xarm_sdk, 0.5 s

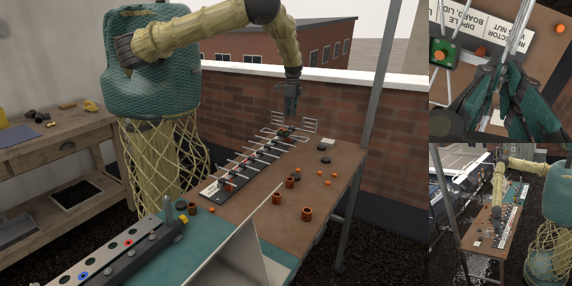R 584 254 156, 0 -1 -100, 14 99 -1, 11. Base. Camera 888 -1019 616, -46 77 -44, 87 49 -5
arm.set_servo_cartesian([583.7, 254.0, 156.0, -179.6, -0.1, 172.0])
arm.set_gripper_position(80)
base.move(0.0, 0.0, 0.0)

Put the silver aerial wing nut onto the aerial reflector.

arm.set_servo_cartesian([584.3, 258.7, 121.6, -180.1, 0.2, 172.2])
arm.set_gripper_position(3)
